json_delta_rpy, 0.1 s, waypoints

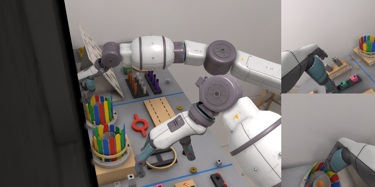R 1017 -660 120, 10 14 -98, 82 -57 0, 0, tips 21 46 153, 26 62 154, 9 55 78. L 858 -54 331, 0 0 -100, -100 0 0, 119, tips 22 14 152, 30 -130 154, 6 -130 154. Base. Camera 1068 451 975, -21 -77 -61, -96 27 -1

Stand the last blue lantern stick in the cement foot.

{"right": {"position": {"x": 0.0, "y": 0.0, "z": -4.0}, "thumb": {"thumb_x": 1.0, "thumb_y": 4.0, "thumb_z": -1.0}, "index": {"index_x": 0.0, "index_y": -1.0, "index_z": 0.0}, "middle": {"middle_x": 0.0, "middle_y": 0.0, "middle_z": -0.1}}, "left": {"position": {"x": 0.4, "y": 0.1, "z": -0.4}}, "base": {"forward": 0.0, "left": -0.2, "turn_left": 0.0}}
